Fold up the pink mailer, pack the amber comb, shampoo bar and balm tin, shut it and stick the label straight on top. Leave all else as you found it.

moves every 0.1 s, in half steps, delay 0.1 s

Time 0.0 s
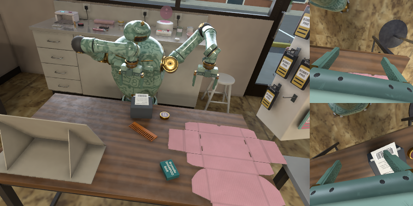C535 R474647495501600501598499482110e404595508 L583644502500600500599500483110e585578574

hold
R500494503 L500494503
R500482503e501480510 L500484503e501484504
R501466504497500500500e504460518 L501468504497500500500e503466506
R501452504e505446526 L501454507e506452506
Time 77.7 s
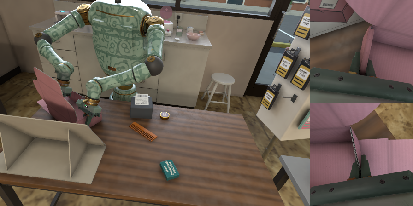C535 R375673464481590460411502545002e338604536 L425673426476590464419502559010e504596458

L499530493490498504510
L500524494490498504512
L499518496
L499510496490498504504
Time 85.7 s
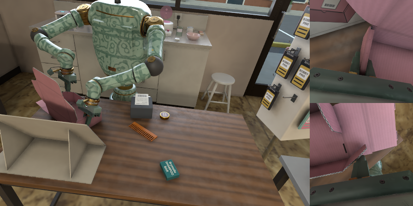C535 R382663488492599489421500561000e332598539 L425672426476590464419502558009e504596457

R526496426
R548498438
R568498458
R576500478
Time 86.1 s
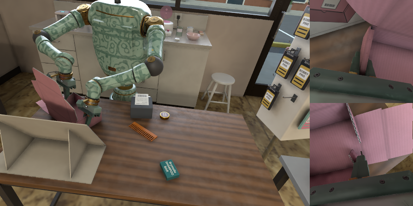C535 R386663473492599489421500561000e341598529 L425672426476590464419502558009e504596458

R560502496
R538504508
R525504512
R521504513
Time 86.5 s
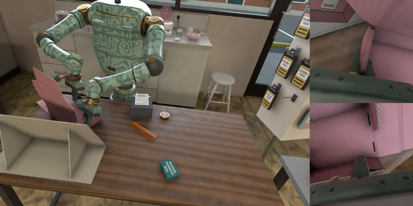C535 R399663471491599489421500561000e349599523 L425672426476590464419502559009e504596458

R513504507
hold
hold
R504502502
hold
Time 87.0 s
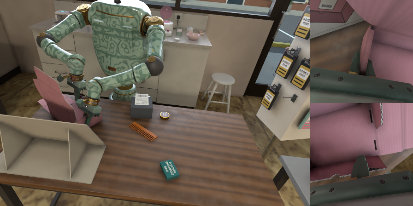C535 R401664473491599489421500561000e350600522 L425672426475590464420502560009e505596457

hold
R490462496499502501500
R475426494496502501500
R450426500492500497500
R433454514489498488500
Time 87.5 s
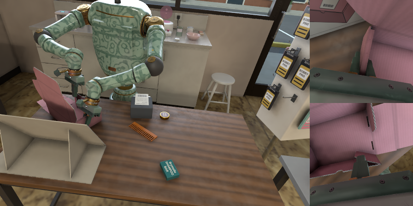C535 R398654472491599486421501562000e347595522 L425672426475590464419502559009e504596457

R419480525488498481500
R411494532486496477500
R409500534485496476500
R407500536485496476500
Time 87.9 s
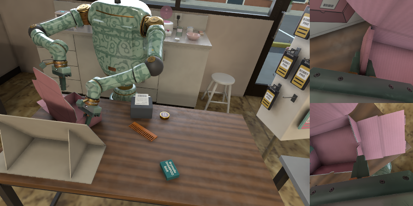C535 R381650477504597476421518559000e331594539 L425672426475590464419502559009e504596457

R407500536485496476500
R410502536484494474500
R416514539487494471500 L502508496494498506500
R421528539488496470500 L502506496497500511500
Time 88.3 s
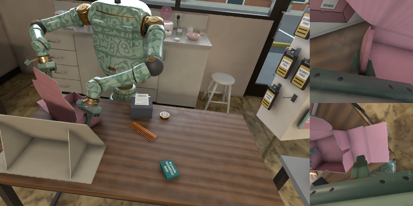C535 R361650485523591466425539553000e319594566 L425672426475590464419502559009e505596457

R431542538488496467500 L502504496500500514500
R441554537489496469500 L502502496502500514500
R458564526492498477500 L502502496502500514500
R480568514493500487500 L502500496504500513500
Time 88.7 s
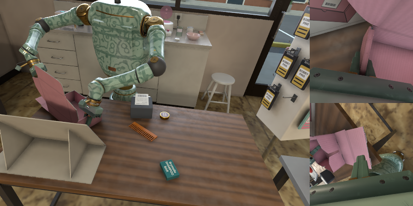C535 R347659493542581460434558548000e318594583 L425672426469589467419494558009e508596458

R496558504497500494500
R501542499
R501522499 L499502499497502503500
hold
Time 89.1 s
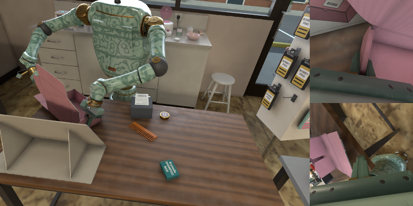C535 R346670494546579458437562547000e320599583 L426672426466589469419490558009e510596458

hold
hold
R512500492
R523500484
R529498478
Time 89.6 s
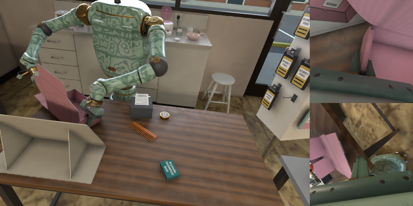C535 R346671493545579458436561547000e320600583 L425672426466589469420489559009e510596458

R527494477499500501500
R522476482496500504500 L499504499493500496500
R520456486493500510500 L496506498490500490500
R526440481493500515500 L493506501489500488500
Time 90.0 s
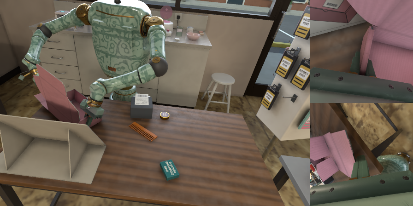C535 R352669489544579457436561546000e320601580 L426672425467589468419491559009e509596458

R532436473494502520500 L494506500490500490500
R538438467497502525500
R539442463498504530500 L497504500496498498500
R538448459499506531500
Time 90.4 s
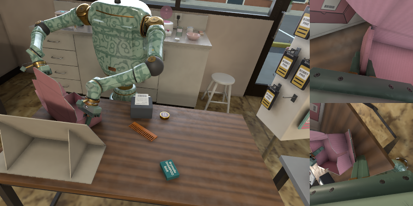C535 R358656484533582454428554544000e319597577 L425672426475590465419501559009e505596457

R538454456499508534500 L497504500496500501500
R538462453501508535500
R538470450502510537500
R538476450503512538500
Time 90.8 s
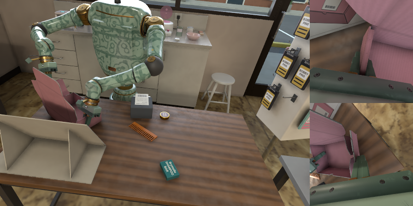C535 R365647477514587453421538548000e321597562 L425672425476590464419502558009e504596457

R537484451505512537528
R531498460506512530500
R525514468508510523540 L496502501
R519524476508508517529
